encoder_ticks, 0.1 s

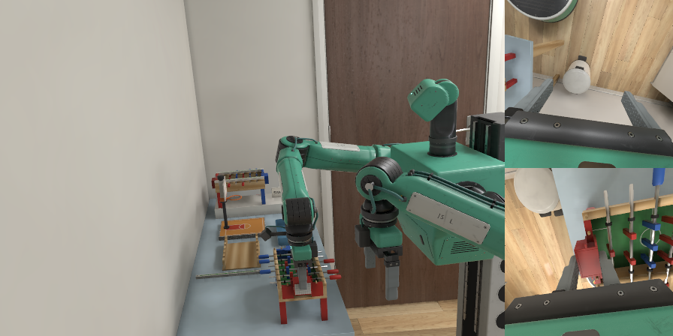R joints 104 -1 -101 88 -76 80 89, 510 138 900, 1 -1 -100, -5 -100 1, 31. L joints 157 80 -129 120 113 -109 40, 395 436 1072, 0 0 -100, 0 100 0, 110. Torso joints 522. Base. Camera 665 1196 1550, -4 -96 -28, -99 7 -9
3228,2040,897,3047,1181,2955,3061,31,3839,2961,582,3412,3332,806,2501,110,522,0,0,2048

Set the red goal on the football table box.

3222,2039,893,3046,1177,2951,3060,26,3838,2961,582,3412,3332,807,2501,110,522,0,0,2048
